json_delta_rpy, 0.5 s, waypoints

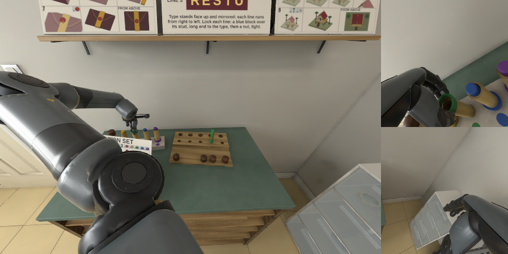R 543 -205 431, 0 0 -100, 100 0 0, 96, tips 17 -13 122, 29 106 123, 6 107 125, -18 107 121. L 207 770 144, -17 4 -98, -28 -96 1, 35, tips 18 -22 123, 26 -73 124, 6 -74 124, -14 -43 56. Base. Head 52 37. Camera 103 69 635, 49 63 -60, 79 -62 0

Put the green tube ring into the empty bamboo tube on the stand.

{"right": {"position": {"x": 0.3, "y": 0.0, "z": -0.1}}, "left": {"position": {"x": 0.3, "y": 0.6, "z": -6.0}, "rotation": {"roll": -3.0, "pitch": -10.8, "yaw": 0.2}, "grip": 0.21, "thumb": {"thumb_x": 3.5, "thumb_y": -30.0, "thumb_z": -10.1}, "index": {"index_x": -1.0, "index_y": 15.1, "index_z": -3.9}, "middle": {"middle_x": 0.0, "middle_y": 15.6, "middle_z": -5.0}, "ring": {"ring_x": 0.1, "ring_y": 0.0, "ring_z": -0.1}}, "base": {"forward": 0.0, "left": 0.1, "turn_left": 0.0}}
